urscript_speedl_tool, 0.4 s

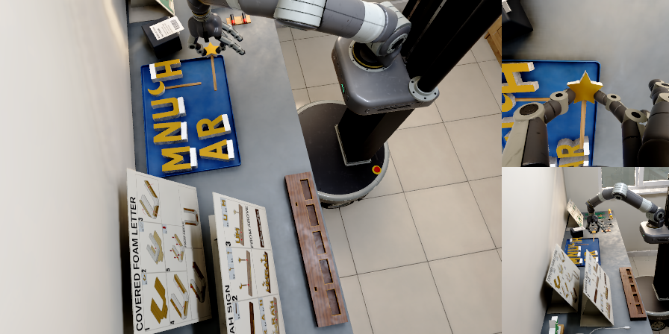R -144 1013 840, 5 100 4, 99 -5 13, 31, tips 0 -29 176, 30 110 168, 0 25 178, -30 111 168. Base. Camera 1125, 0 94 35, 100 0 0

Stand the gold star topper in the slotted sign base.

speedl(in_tool([-0.019, 0.018, -0.041, 0.02, 0.01, -0.02]), a=5)
rq_move(229)
set_thumb([0.000, 0.000, 0.000])
set_index([0.000, 0.000, 0.000])
set_middle([0.000, 0.000, 0.000])
set_ring([0.000, 0.000, 0.000])
set_base([0.000, 0.000, 0.000])
